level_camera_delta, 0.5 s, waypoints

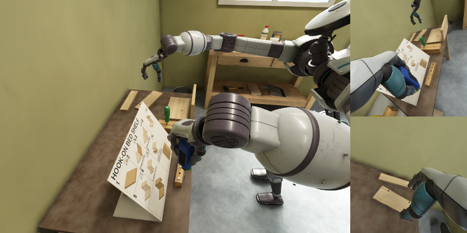R -147 519 1060, 0 100 0, -91 0 41, 85, tips 21 5 154, 30 110 155, 6 111 154. L 41 429 350, -1 100 -1, 61 0 -79, 35, tips 22 -29 153, 30 -84 154, 6 -84 154. Base. Camera 727, 1 62 78, 100 -1 0

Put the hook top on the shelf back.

R501499500500500500499t500500500i500500499m500500500 L501498500500500501484t504454482i499530489m500513495 B524446500
